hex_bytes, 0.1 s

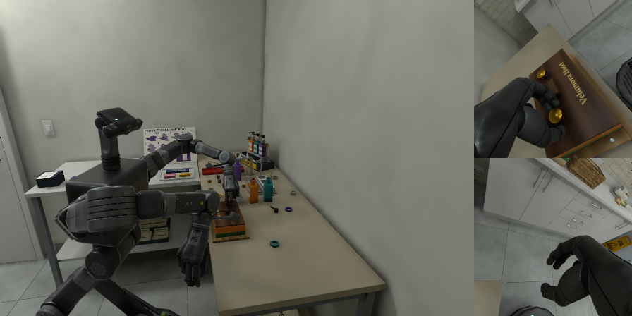R -116 583 621, 0 100 0, -30 0 -95, 32, tips 15 24 124, 24 70 126, 7 70 125, -10 40 66, -21 39 59. L -48 628 1170, -1 100 1, -18 -1 98, 32, tips 15 -23 124, 24 -70 126, 6 -70 126, -10 -40 64, -21 -39 59. Base. Camera 719, 0 32 95, 100 0 0

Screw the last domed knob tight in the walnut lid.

800800800800800800AB48008008008008008008008008008008008008008008007FD7FB7FF80B804610AB480080080080080080080080080080080080D800800800800800800
